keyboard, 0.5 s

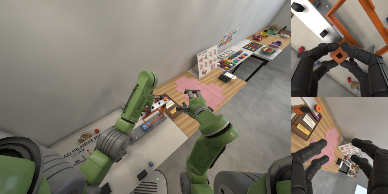R 224 420 335, 6 50 86, 1 -87 50, 45, tips 18 -31 147, 18 31 147, -18 31 147, -18 -30 147. L 11 574 374, 0 100 1, -12 1 -99, 2, tips 19 9 144, 18 -9 144, -18 -8 143, -18 8 143. Base. Camera 1670, 0 77 64, 100 0 0

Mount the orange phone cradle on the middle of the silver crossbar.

L> f7 x2
